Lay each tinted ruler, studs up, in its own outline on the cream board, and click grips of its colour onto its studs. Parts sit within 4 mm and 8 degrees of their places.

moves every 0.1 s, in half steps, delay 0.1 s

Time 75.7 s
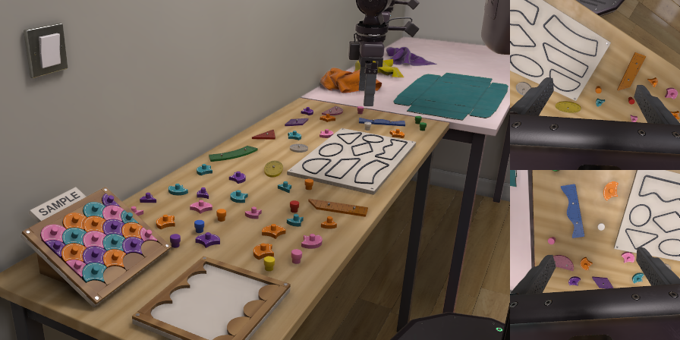C524 R594595682500600500478500402110e656489703 L564595571500600500499500400110e580470519

L460500415500466500500e481550392
L459500413499466502500e492556393
L460498415498466500500e501558397
L462498416500466500500e509562406
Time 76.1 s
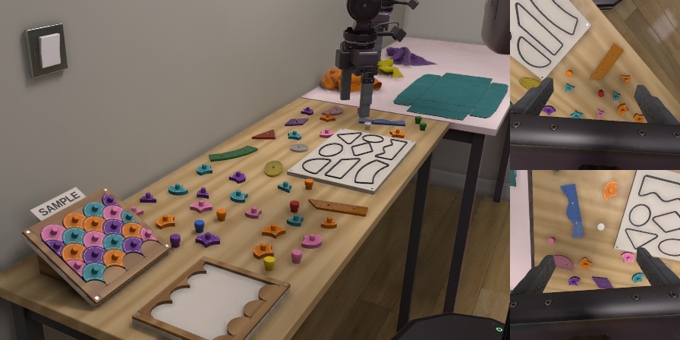C524 R594595682500600500478500402110e656489703 L555595552500600501525501403110e579482495

L462500414500466500500e515564414
L460500415498466500500e519566422
L458500415498466500500e522562435
L460500415498464500500e524542451
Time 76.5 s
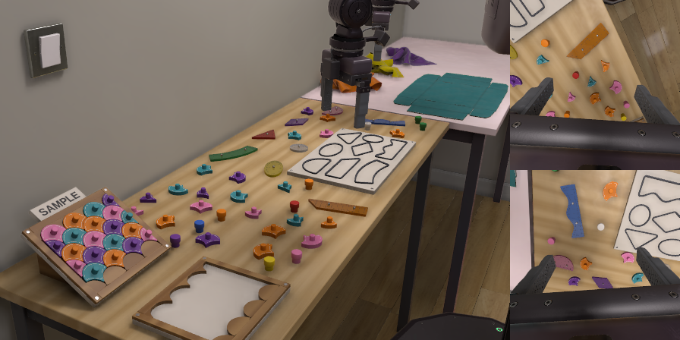C524 R594595682500600500478500402110e656489703 L546595534500600501549500413110e584496476

L460500415498464500500e523522466
L460498417499466502500e521508477
L461498419500468502500e519502483
L461498423500468500500
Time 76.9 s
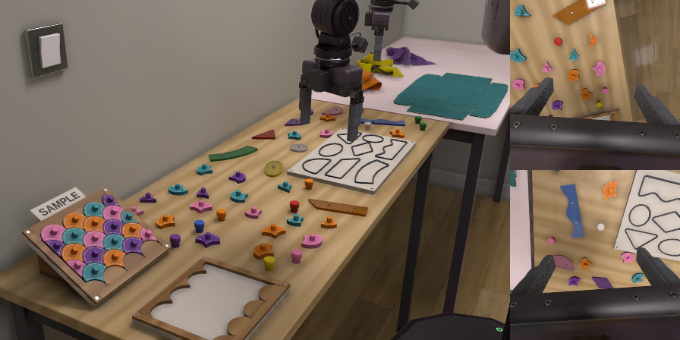C524 R594595682500600500478500402110e656489703 L536595515500600501571500429110e589499469

L468498434500472500500
L475500446498478500500
L483500463498486500500
L491498478500490500500
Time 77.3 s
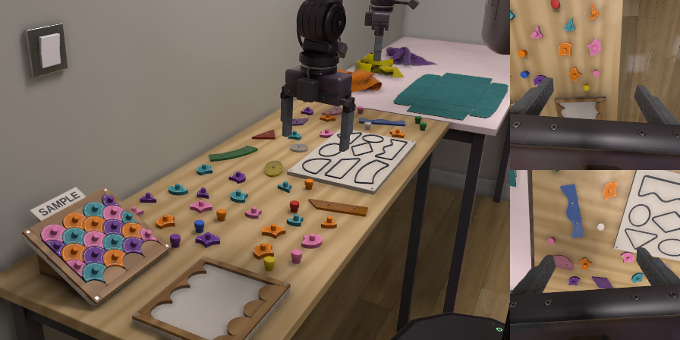C524 R594595682500600500478500402110e656489703 L530595503500600500582500442110e591501468

L498498490
L501498498
hold
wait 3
L504496501
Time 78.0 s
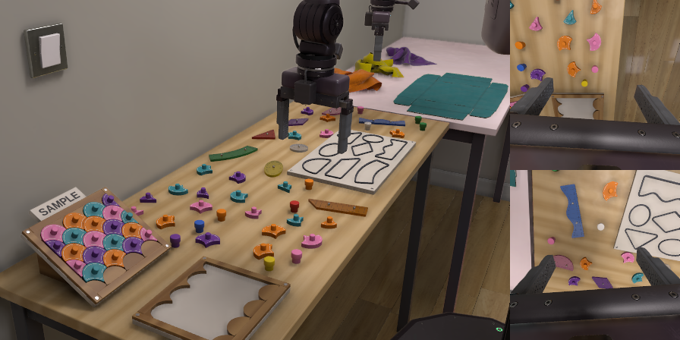C524 R594595682500600500478500402110e656489703 L529595501500600501583500444110e591501467

hold
hold
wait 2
R503500503
R502500510499500502500
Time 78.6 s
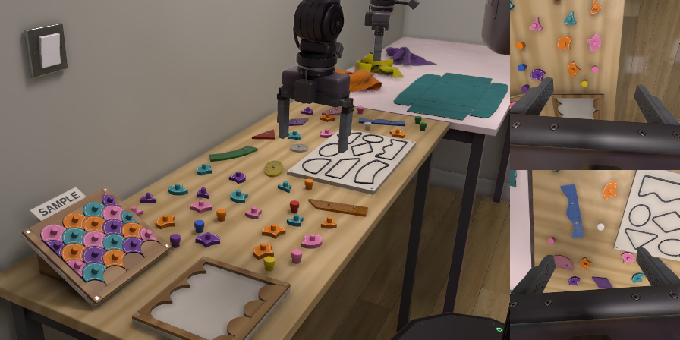C524 R594595682500600500478500402110e656489703 L530595501500600501583500444110e591501467

R502500516497500505500
R503502522497502505500
R502504528495502505500
R501506531493500506500
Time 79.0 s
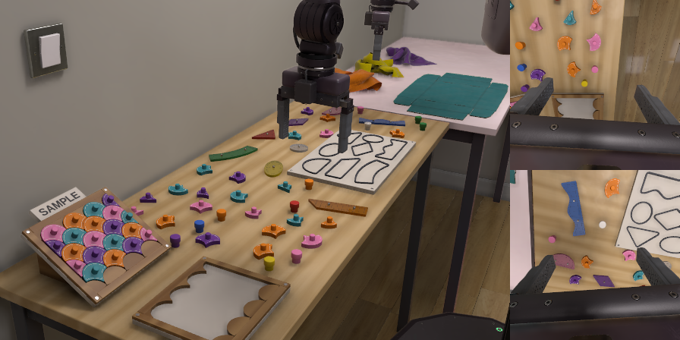C524 R594596686497600498477497403110e661492704 L530595501500600501583500444110e591501467

R503512530494498508500e529536512
R504518528492498508500e532546513
R503524524490496509500e527550512
R502530518488492509500e527558512
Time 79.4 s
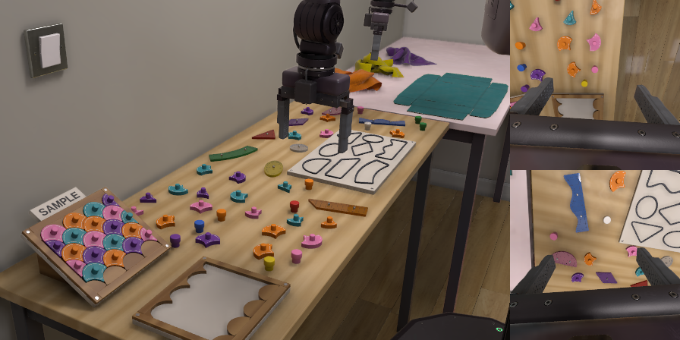C524 R594599692492599491479489403110e669502707 L530595501500600501583500444110e591501467

R500538510488490511500e523566509
R498546499486486511500e518574508
R490552484484482512500e508584506
R482556467484476512500e493592506
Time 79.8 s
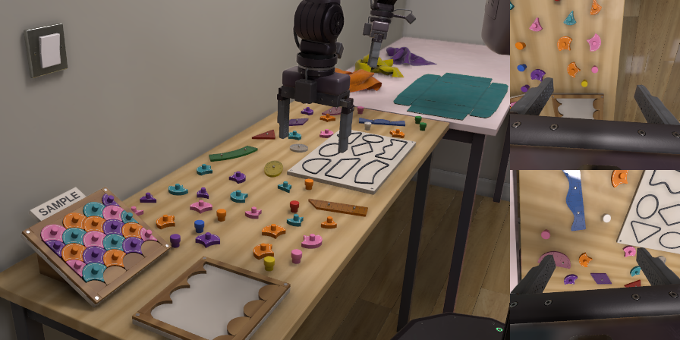C524 R593608694485597479490477403110e673517709 L530594502500600501583500444110e591501467

R474560451484470512500e480594501
R465558436485466514500 Le497494505
R458556424485460516500e455588490
R453552412488454517500e439580485
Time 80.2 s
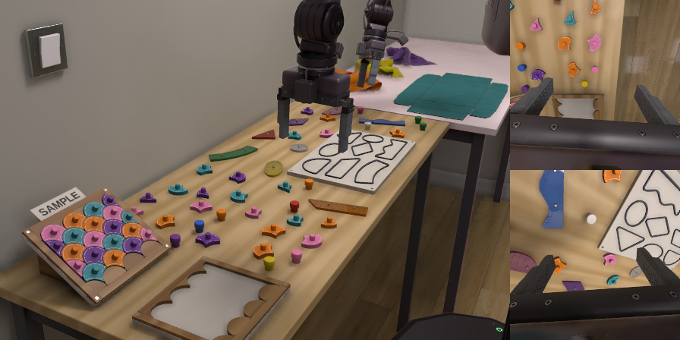C524 R585622682483591463516466407110e666536708 L530594502500600500583500444110e591500468

R447544404492450518500e426570482
R443536398496446517500e415558477
R443528398498442519500e405548471
R446522400501440520500e400530468
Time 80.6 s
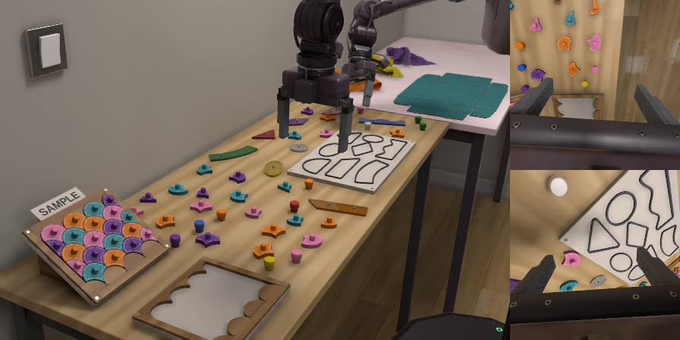C524 R573632660489587452555465424110e648549703 L530594502500600500583500444110e591500468

R448516407505438521500e397514464
R448506420511436522500e396502460
R453500431515438521500e400492458
R454496445517438519500e403480453
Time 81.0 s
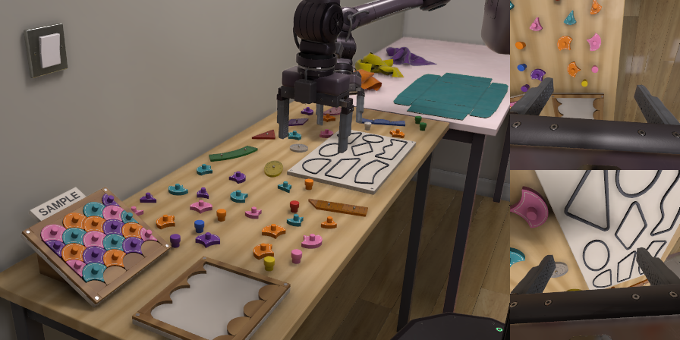C524 R560635639500589455592482464110e627550695 L530595501500600500583500444110e591500467

R456492459519440518500e409470451
R458488471521442518500e419462451
R461484482522446515500e429462451
R460480495524450515500e435456451 L504498501
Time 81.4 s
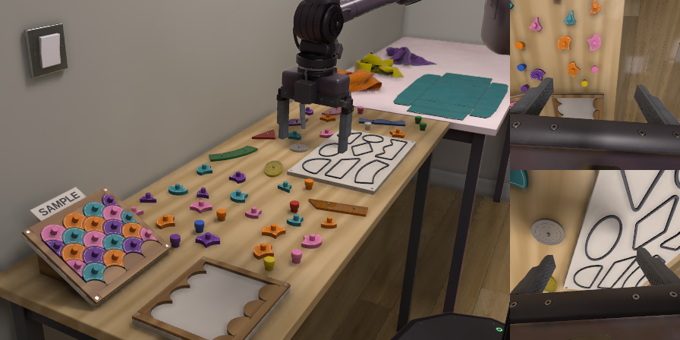C524 R551633632505595468600496502110e609542685 L530595501500600501583500444110e591500467

R462478505524454513500e444454453
R463476511521460511500e451454456
R468476512521466510500
R470474513520470508500
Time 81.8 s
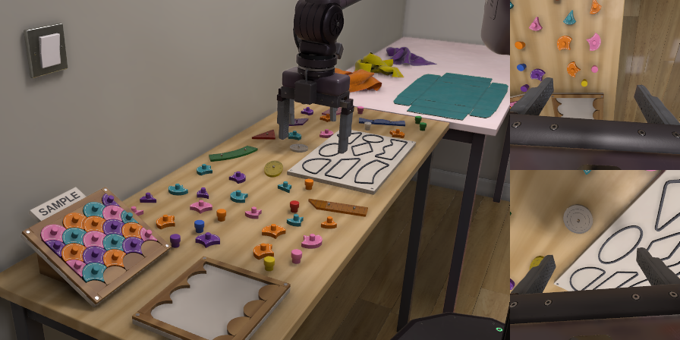C524 R541628633503599488593501538110e599532676 L530595501500600501583500444110e592501467

R475476514516476507500
R480480513514482505500e482478474
R488484511509488504500e485478479
R495490505505494503500
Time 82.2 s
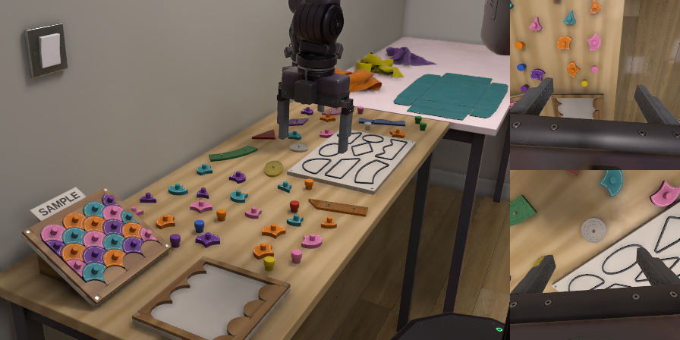C524 R536624636501600499586500550110e595527671 L530595501500600501583500444110e592500467

R501496504502498501500
hold
hold
hold
hold
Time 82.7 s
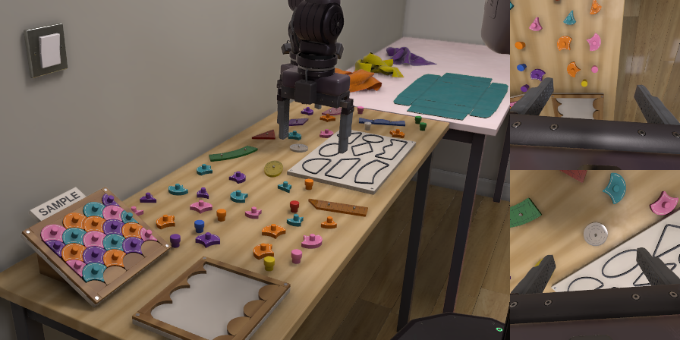C524 R535623636500600500585500552110e595526671 L530595501500600501583500444110e591500467

hold
R504498501
R507498503
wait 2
R502498501
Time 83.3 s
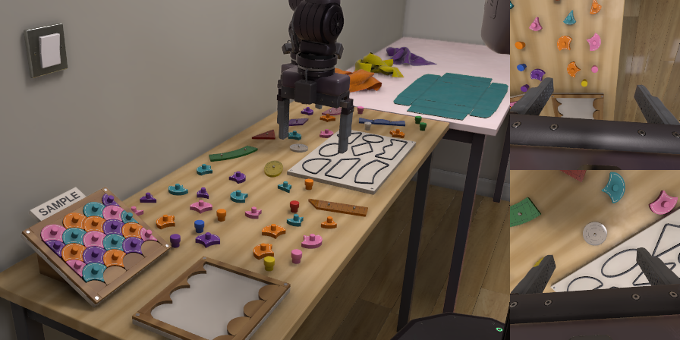C524 R536623636500600500585500552110e595526671 L530595501500600501583500444110e591500467

R502500501500500500460
R502510501500500500460
R502524501500500500460
R502544501
R502558501
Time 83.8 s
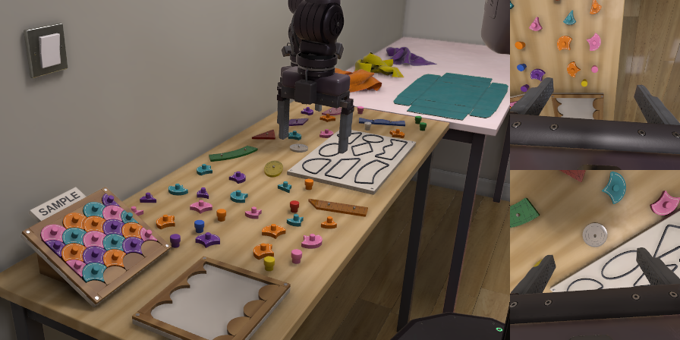C524 R535629636500600500585500552103e595529670 L530595501500600501583500444110e591500467

R502558501500500500463
R502550501
R504536501
R504522501
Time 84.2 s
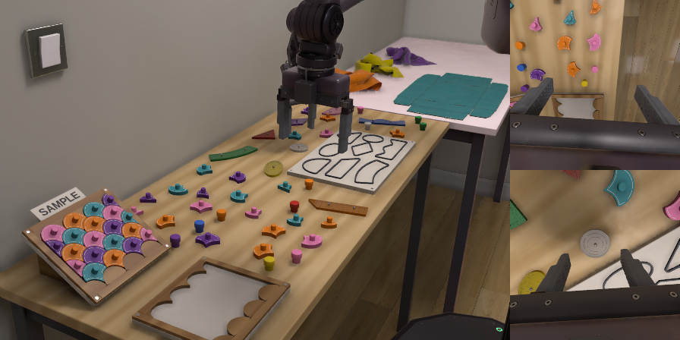C524 R535639636501600500585499552066e594536666 L530595501500600501583500444110e591500467

R504510501
R502502501
hold
hold
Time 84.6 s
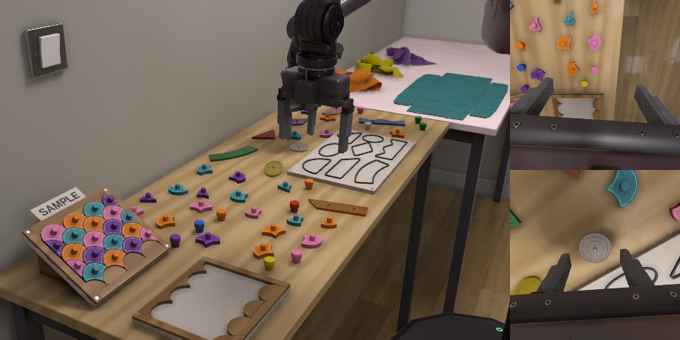C524 R535642636500600500585500552066e594537666 L530595501500600501583500444110e591500467

R504514501
R504528501
R504532501
R502528501
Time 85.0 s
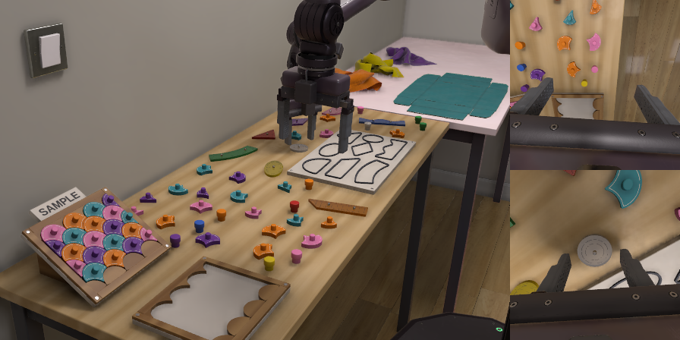C524 R535647636500600500585500552066e594539663 L530595501500600501583500444110e591500467

R504520499
R504512501
R502504501
hold
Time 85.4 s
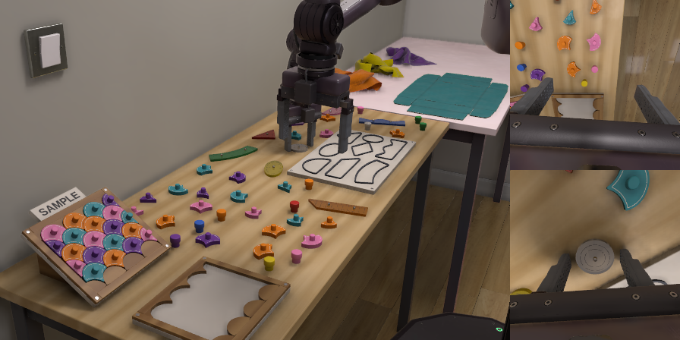C524 R536650636500600500585499552066e594542662 L530595501500600501583500444110e591500467

hold
R502500501498500500460
R502500501498500500460
R504498501500500500460
hold
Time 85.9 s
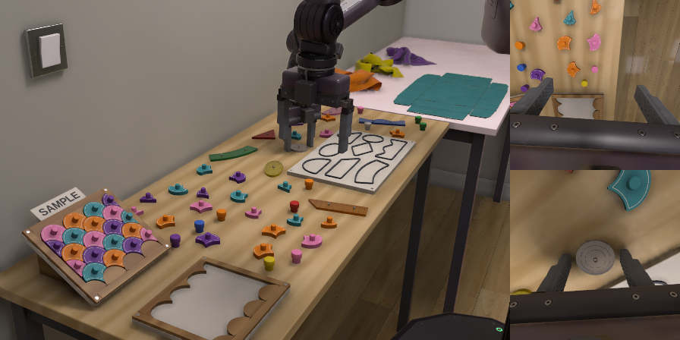C524 R535650636500600499585500552064e594542662 L530595501500600501583500444110e591500467

R502498501500500500460
R502498501500500500490
R504498501500500500490
R504498501500500500490
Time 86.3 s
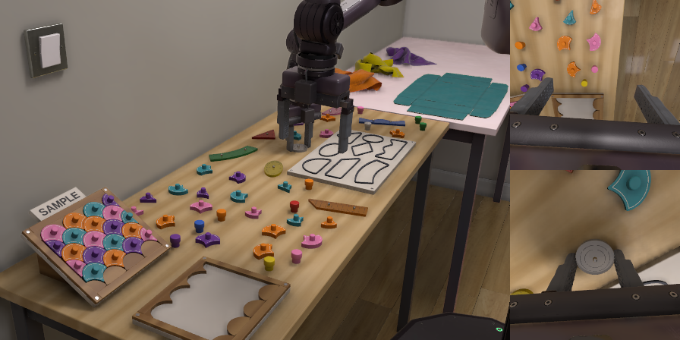C524 R536650636501600500585500552049e594542662 L530595501500600501583500444110e591500467

hold
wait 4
R502482501
R507466503500498502500
R525456509500494502500
